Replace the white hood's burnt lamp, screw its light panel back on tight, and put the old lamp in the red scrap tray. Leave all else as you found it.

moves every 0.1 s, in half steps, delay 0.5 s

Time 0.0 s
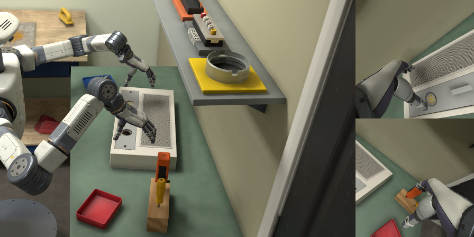C535 R485727537500600500598500519096t515488623i521606624m504606625r487607622l472604602e415724480 L482751662500600500402500481096t515512623i521394624m504394625r487393622l472396602e409738716

hold
R500496500 L500496500
R500482500e500482500 L500482500e500482500
R500464500e500464500 L500464500e500464500
R500448500e502450501 L500448500e500450500
R498442499e503448503 L497442500e501448498
R500444500e503448503 L500444500e501448498
R500448500e502450501 L500448500e500450500
R500452500e500452500 L500454500e500452500
R500456500e498452499 L500456500e500452500
R499466502e495458496 L500466500e497458503
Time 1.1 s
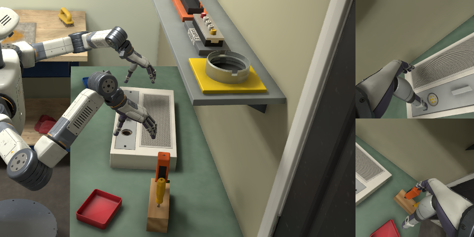C535 R485722537500600500598500519096t515488623i521606624m504606625r487607622l472604602e416719480 L482746662500600500402500481096t515512623i521394624m504394625r487393622l472396602e409732716

Re495476496
hold
hold
hold
hold
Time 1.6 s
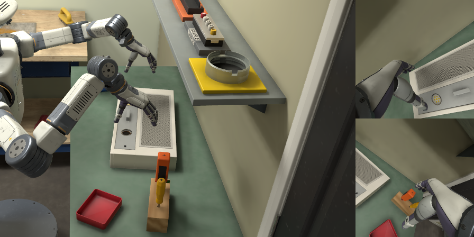C535 R485708537500600500598500519096t515488623i521606624m504606625r487607622l472604602e416706481 L482732662500600500402500481096t515512623i521394624m504394625r487393622l472396602e409719716

R500498500
L500498500 B500499505
B500497519
B500493538
B500491552
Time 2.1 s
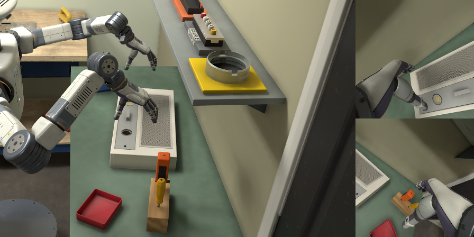C535 R485706537500600500598500519096t515488623i521606624m504606625r487607622l472604602e415703480 L482730662500600500402500481096t515512623i521394624m504394625r487393622l472396602e409717716

B499490555
B499491550
B499494535
hold
hold
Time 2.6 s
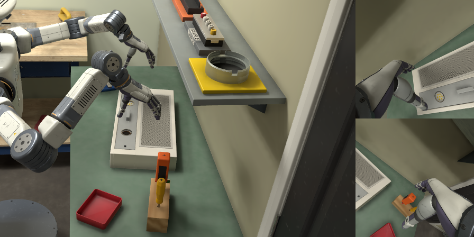C535 R487706541500600500597500522096t515488623i521606624m504606625r487607622l472604602e422703483 L480730666500600500402500478096t515512623i521394624m504394625r487393622l472396602e403716718

hold
hold
hold
R501502498t500501500i500499500m500499500r500499500l500499500 L497500503
R507508488500506500500t500512501i500488501m500488500r500488500l500491505 L488502508500502500500
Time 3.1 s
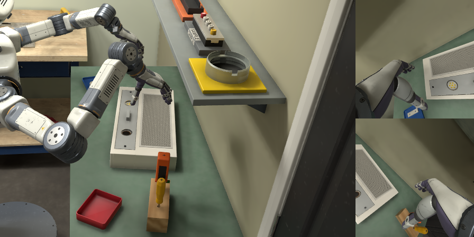C535 R495706562500600500592500538096t515488623i521606624m504606625r487607622l472604602e439703493 L468730685500600500407500462096t515512623i521394624m504394625r487393622l472396602e385716723

R515520473500512500500t500512501i500486501l500492504 L475504518500504500500
R527536452500520500500t500513501i500488501m500488500r500489500 L452506533500506500500
R538548435500528500500t500506500i500495500m500495500l501495502 L435508547500508500500
R547556422500534500500t500504500m500495500r500495500l500497501 L420510556500510500500
R549562416500536500500t500507500i500497500m500498500 L415512562500512500500
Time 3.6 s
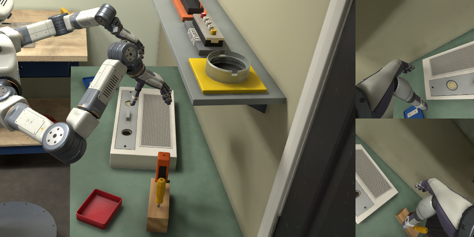C535 R495706562500600500593500538096t515488623i521605624m504606625r487606622l472604602e438703493 L468730684500600500407500462096t515512623i521394624m504394625r487393622l472396602e386716723

R548562417500534500500t500501500i500501500m500499500 L411512564500512500500
R545558423500532500500t500499500i500500499m500499500 L411512564499512502500
R529552449498522499500i500501500 L411512564499512502500
R513544475498512499500 L411512564500512500500e370490522
R504528495 L409512565500512500500
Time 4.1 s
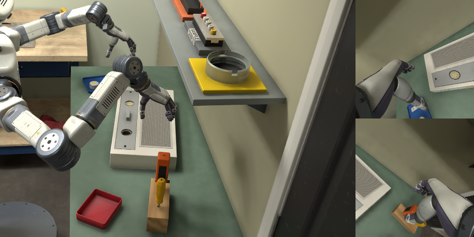C535 R503715550500600500598500520072t515504624i521590626m504591625r488592622l473591609e434707488 L456732693500600500405500468096t515512623i521394624m504394625r487393622l472396602e373719731

L409510565500512500500
L411512564499512502500
L412512562500512500500
L416512560500512500500
L424508554500510500500
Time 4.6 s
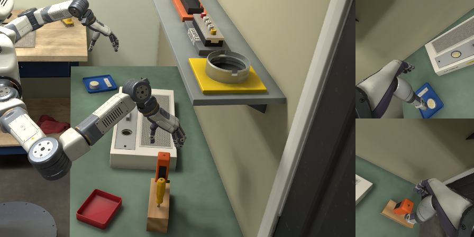C535 R511728535500600500600500499070t515505624i521590625m504589625r488590622l473588609e429711483 L434735708500600500403500477096t515512623i521394624m504394625r487393622l472396602e344721739

L441506542499508502500
R500500500 L459506531
L480504515500502500500
L492502506
hold
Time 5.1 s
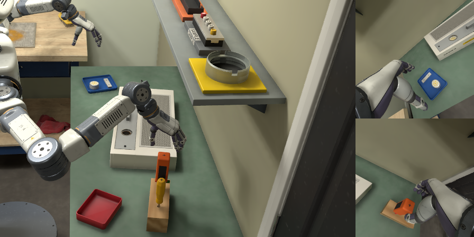C535 R512730535500600500600500498070t515504624i521590626m504589625r488590622l473588609e429711483 L413738723501600500401501488096t515512623i521394624m504394625r487393622l472396602e311714736

hold
hold
hold
hold
hold
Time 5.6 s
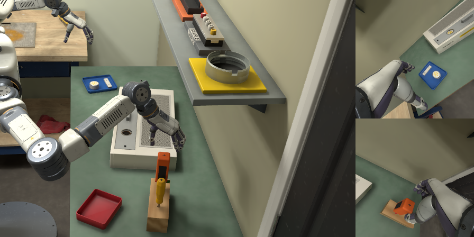C535 R511730535500600500600500498070t515504624i521590626m504589625r488590622l473588609e429711483 L404739730501600500400501491096t515512623i521394624m504394625r487393622l472396602e299709732

L503500500
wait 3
R498518499
R498538499t500505500i500496500m500495500r500495500l499498500
R500562497l499498500
R501572498t500505500i500496500m500495500r500495500l499499499
R501582498t500501500i500501500m500499500
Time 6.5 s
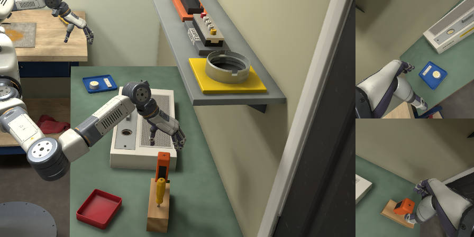C535 R511730535500600500600500498070t515504624i521590626m504589625r488590622l473588609e429711483 L404739730500600500400500491096t515512623i521394624m504394625r487393622l472396602e299709732

R500580500t500507500i500497500m500498500l499503498
R497570500t500501500m500499500l499503498
R498552499t500507500m500497500l499503498
R500530500t500498500m500500499
Rm500501500
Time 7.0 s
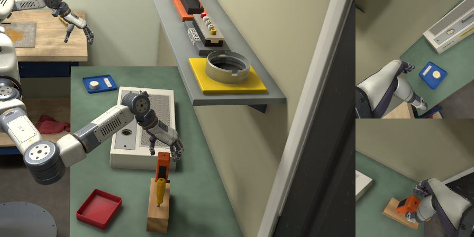C535 R511740534500600500600500498061t515509624i521586626m504585625r488585622l473583611e426713481 L404739730500600500400500491096t515512623i521394624m504394625r487393622l472396602e300709732

hold
R499500502t500506500i500494500m500494501r500494500l499503498
Rt500512500i500488500m500488500r500488500l499496498
R500500500t500512500i500488500m500488500r500488500
Rt500510500i500489500m500489500r500489500
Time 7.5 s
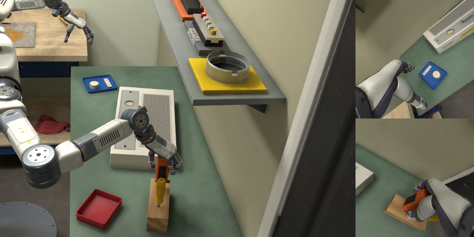C535 R511755534500600500600500498054t515513625i521583626m504582625r488584622l473582611e424715480 L404739730500600500400500491096t515512623i521394624m504394625r487393622l472396602e300709732

Rt501510498i500496499m500499499r500498500l500493499
Rt502527492i500490497m500497498r500497499
Rt504542484i499482494m500493496r500495498
Ri499479493m500490496l500499500
Rt502539484i499474492m500486496l500497500
